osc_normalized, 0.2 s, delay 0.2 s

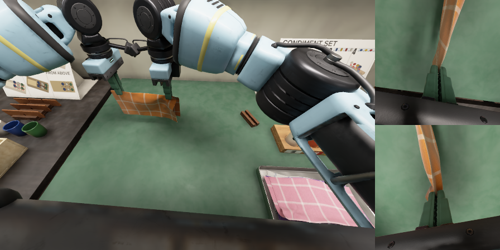R 548 95 178, 0 -1 -100, 100 -4 0, 2. L 560 275 178, -1 0 -100, -100 5 1, 2. Base. Head 4 52. Camera 206 6 455, 61 4 -79, 7 -100 0

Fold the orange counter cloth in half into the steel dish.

[0.000, 0.000, 0.000, 0.000, 0.000, 0.000, 0.94, 0.000, 0.000, 0.000, 0.000, 0.000, 0.000, 0.95, -0.186, -0.209, 0.003, 0.000, 0.000]
